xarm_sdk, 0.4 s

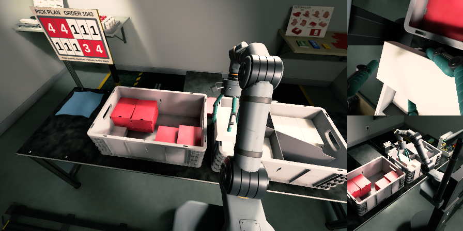R 490 23 311, -51 -1 -86, 41 88 -25, 105. Base. Head 10 49. Camera 18 181 871, 65 12 -75, 17 -98 0
arm.set_servo_cartesian([490.0, 23.5, 311.2, -163.9, -26.2, 147.6])
arm.set_gripper_position(696)
base.move(0.0, 0.0, 0.0)
head.move(10.0, 48.6)

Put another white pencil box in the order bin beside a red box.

arm.set_servo_cartesian([490.0, 24.2, 312.4, -164.0, -26.0, 147.6])
arm.set_gripper_position(586)
base.move(-0.7, 51.1, 0.0)
